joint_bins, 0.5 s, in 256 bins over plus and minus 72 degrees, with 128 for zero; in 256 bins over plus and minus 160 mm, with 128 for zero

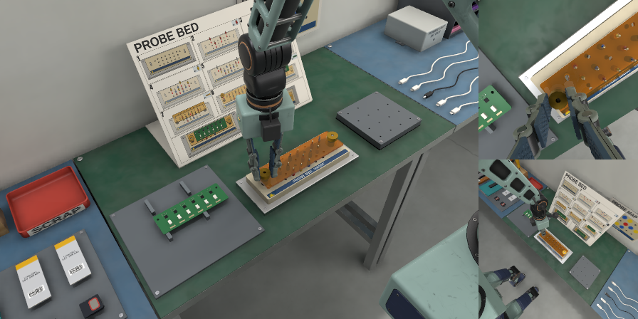R joints -28 41 -17 115 24 27 12, 455 107 77, 0 0 -100, -31 -95 0, 24. Torso joints 426. Base. Camera -8 411 690, 61 -32 -72, -51 -86 -5

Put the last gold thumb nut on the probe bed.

109 134 105 128 157 136 209 30 128 128 128 128
